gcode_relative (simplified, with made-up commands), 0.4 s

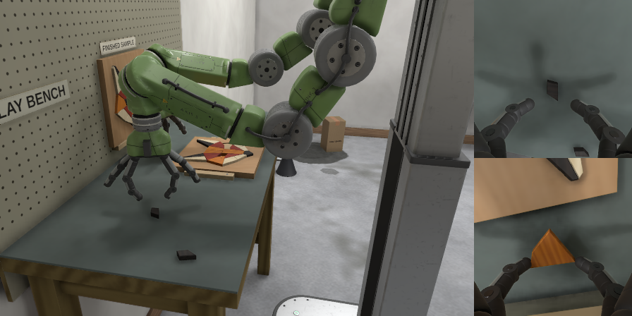R 592 -71 44, 0 0 -100, 16 99 0, 126, tips 18 -102 129, 18 104 128, -18 36 147, -18 -36 147. L 486 222 55, 0 0 -100, -94 -35 0, 126, tips 18 98 131, 18 -103 128, -18 -31 147, -18 31 147. Base. Camera 142 895 449, 20 -90 -39, -98 -22 0

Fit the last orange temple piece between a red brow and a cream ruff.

T1 G91 G1 X-39.5 Y-27.9 Z17.5 A-0.4 B-0.1 C40.3 S126.1
